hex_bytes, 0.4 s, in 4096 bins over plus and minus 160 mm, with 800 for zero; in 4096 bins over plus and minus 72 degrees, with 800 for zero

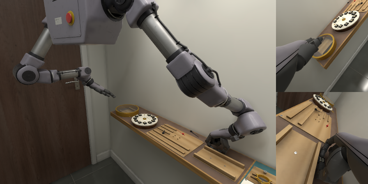R 369 470 619, -2 100 3, -50 -4 86, 5, tips 15 31 108, 22 59 110, 5 43 69, -11 41 61, -27 37 56. L -268 358 1021, 0 100 0, -95 1 -31, 29, tips 56 -104 75, 30 -143 96, 5 -153 102, -20 -145 97, -44 -123 85. Base. Camera 466, 0 28 96, 100 0 0

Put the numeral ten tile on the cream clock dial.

8128017378007FF80EFFF8008008008007F47F88008017D07FF8077D87FF80D7E4800800800800800800B31800800800800800800800800800800800800800800800800800800
